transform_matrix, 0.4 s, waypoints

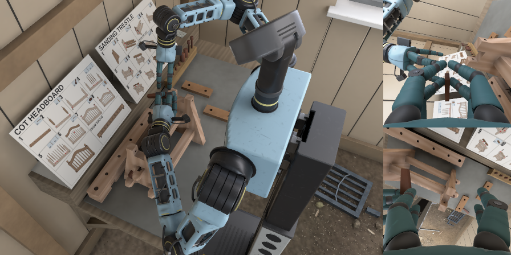R 440 -171 376, 6 6 -100, 39 -92 -3, 111, tips 19 -64 131, 19 63 131, -19 64 131, -19 -64 131. L 386 -88 361, 31 -95 -9, -19 3 -98, 0, tips 19 8 131, 19 -8 131, -19 -10 128, -19 11 128. Base. Camera -14 578 1201, 26 -55 -80, -91 -42 0
right matrix: 0.919 0.389 0.063 0.440 0.386 -0.921 0.056 -0.171 0.080 -0.028 -0.996 0.376; gripper: 0.111; thumb: 0.019 -0.064 0.131; index: 0.019 0.063 0.131; middle: -0.019 0.064 0.131; ring: -0.019 -0.064 0.131
left matrix: -0.932 -0.194 0.307 0.386 -0.319 0.032 -0.947 -0.088 0.174 -0.980 -0.091 0.361; gripper: 0.000; thumb: 0.019 0.008 0.131; index: 0.019 -0.008 0.131; middle: -0.019 -0.010 0.128; ring: -0.019 0.011 0.128
base: 0.000 0.000 0.000

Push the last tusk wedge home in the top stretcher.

right matrix: 0.861 0.509 -0.001 0.394 0.506 -0.857 0.098 -0.262 0.049 -0.085 -0.995 0.310; gripper: 0.112; thumb: 0.019 -0.064 0.132; index: 0.019 0.064 0.131
left matrix: -0.847 -0.497 0.188 0.418 -0.230 0.023 -0.973 -0.018 0.479 -0.868 -0.134 0.421; index: 0.019 -0.008 0.132; middle: -0.019 0.005 0.120; ring: -0.019 -0.005 0.121
